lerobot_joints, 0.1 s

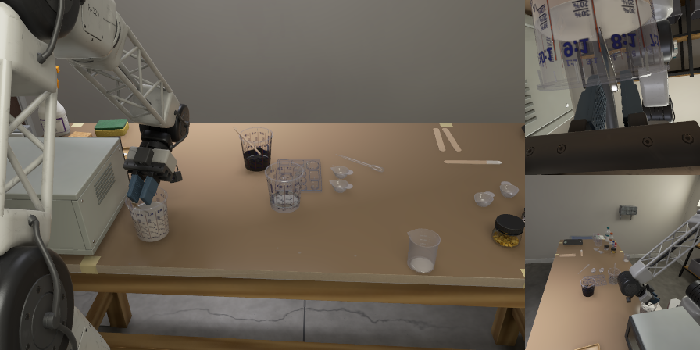R joints -47 -20 49 104 10 103 9, 288 338 116, -69 -48 -55, 57 -82 0, 19. Camera -41 -513 681, 53 67 -52, 77 -64 -5
{"j1.pos": -47.1, "j2.pos": -19.7, "j3.pos": 49.2, "j4.pos": 103.7, "j5.pos": 10.5, "j6.pos": 102.8, "j7.pos": 8.9, "grip.pos": 21}

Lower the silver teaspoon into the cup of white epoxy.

{"j1.pos": -47.1, "j2.pos": -20.6, "j3.pos": 47.6, "j4.pos": 102.9, "j5.pos": 10.1, "j6.pos": 103.5, "j7.pos": 9.5, "grip.pos": 21}
